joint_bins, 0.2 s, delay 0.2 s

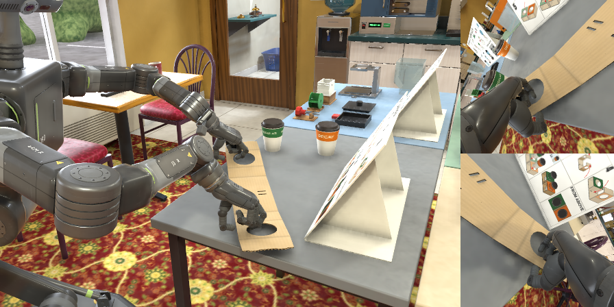R joints 88 41 -93 102 41 -76 67, 573 -189 17, -1 -18 -98, 100 -1 -1, 19, tips 17 23 106, 17 70 108, 6 43 71, -10 40 61, -22 39 55. L joints 85 46 -89 103 41 -73 61, 576 223 18, 0 18 -98, -100 1 1, 19, tips 17 -23 107, 17 -70 107, 6 -44 71, -10 -41 62, -22 -39 56. Torso joints 182. Base. Camera 505 -986 566, 5 92 -40, 100 -7 -4

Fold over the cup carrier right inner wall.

132 128 131 131 132 123 126 50 128 128 128 128 128 128 128 128 129 128 128 129 128 128 129 132 127 132 133 131 123 128 52 128 128 128 128 128 128 128 128 128 128 128 129 128 128 129 128 128 128 128
